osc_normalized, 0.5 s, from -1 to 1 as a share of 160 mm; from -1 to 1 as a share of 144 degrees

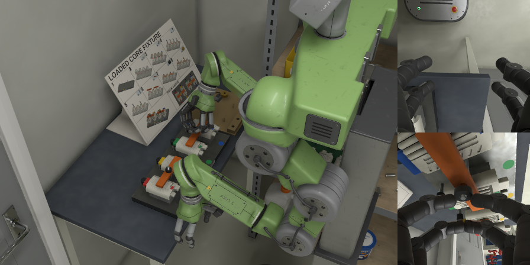R 464 -160 111, 16 44 -88, -94 34 1, 15, tips 19 -15 131, 18 16 131, -18 6 131, -18 -6 131. L 276 197 103, -1 0 -100, 0 100 0, 80, tips 19 48 146, 18 -48 146, -18 -48 146, -18 48 147. Base. Camera -150 957 1355, 33 -63 -70, -89 -45 -2

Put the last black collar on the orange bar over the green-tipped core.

[-0.002, -0.001, -0.065, 0.000, 0.000, 0.000, 0.99, 0.000, 0.000, 0.000, 0.000, 0.000, 0.000, 0.000, 0.000, 0.000, 0.000, 0.000, 0.000, 0.000, 0.000, 0.000, 0.000, 0.000, 0.000, -0.27, 0.000, 0.000, 0.000, 0.000, 0.000, 0.000, 0.000, 0.000, 0.000, 0.000, 0.000, 0.000, 0.000, 0.000, 0.000]
